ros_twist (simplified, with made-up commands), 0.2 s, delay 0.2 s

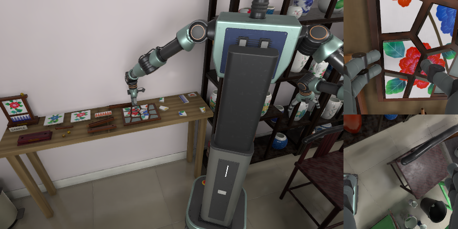R 274 -381 208, 40 -28 -87, 9 -94 34, 126, tips 0 -75 146, 12 74 147, -12 74 147. L 216 697 47, -5 -2 -100, -84 -54 6, 58, tips 0 38 146, 12 -37 147, -12 -37 147. Base. Camera -965 67 946, 77 23 -60, 28 -96 0

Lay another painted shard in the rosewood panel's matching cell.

right_twist: {linear: {x: 0.000, y: 0.000, z: 0.000}, angular: {x: 0.00, y: 0.00, z: 0.00}}
right_gripper: {position: 0.126}
right_thumb: {thumb_x: 0.000, thumb_y: 0.000, thumb_z: 0.000}
right_index: {index_x: 0.000, index_y: 0.000, index_z: 0.000}
right_middle: {middle_x: 0.000, middle_y: 0.000, middle_z: 0.000}
left_twist: {linear: {x: 0.155, y: -0.115, z: 0.032}, angular: {x: 0.01, y: -0.05, z: -1.31}}
left_gripper: {position: 0.045}
left_thumb: {thumb_x: 0.000, thumb_y: -0.015, thumb_z: -0.005}
left_index: {index_x: 0.000, index_y: 0.010, index_z: -0.005}
left_middle: {middle_x: 0.000, middle_y: 0.010, middle_z: -0.005}
cmd_vel: {linear: {x: 0.000, y: 0.000}, angular: {z: 0.00}}
